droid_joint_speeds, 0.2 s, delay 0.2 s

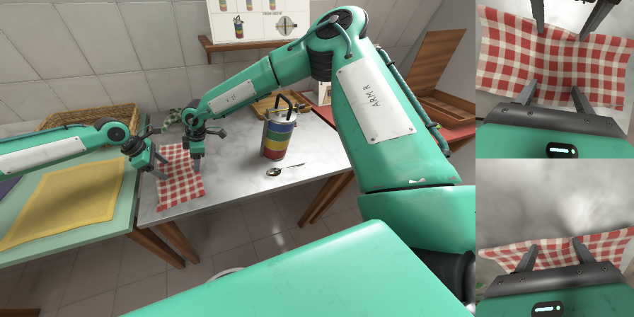R joints 115 13 -127 94 -59 49 -26, 584 10 19, 1 21 -98, -100 1 -1, 72. L joints 95 43 -102 103 104 -62 -35, 581 126 18, 0 -38 -93, -100 1 0, 72. Torso joints 493. Base. Camera 132 -23 484, 65 -21 -73, -30 -95 0

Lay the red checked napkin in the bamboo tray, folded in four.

[-0.02, -0.01, -0.01, -0.01, -0.01, -0.01, 0.00, 0.34, -0.02, -0.02, -0.01, -0.01, -0.04, 0.01, 0.04, 0.34, 0.000, 0.000, 0.000, 0.00]
